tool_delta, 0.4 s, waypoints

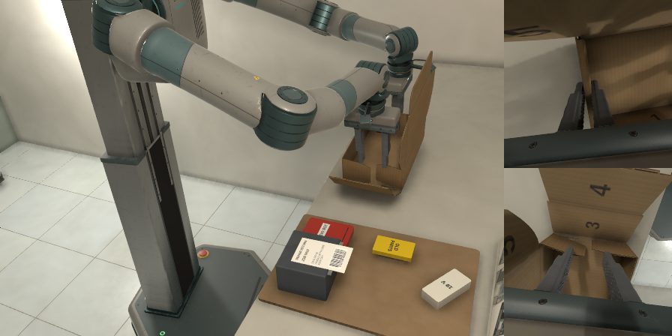R 248 759 1127, 9 99 13, -88 1 48, 52. L 360 778 1337, 1 100 2, -47 2 -88, 13. Base. Camera 843, -6 55 83, 100 10 0

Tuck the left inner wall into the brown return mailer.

R503501511499501500502 L501499494498500500495 B500500500
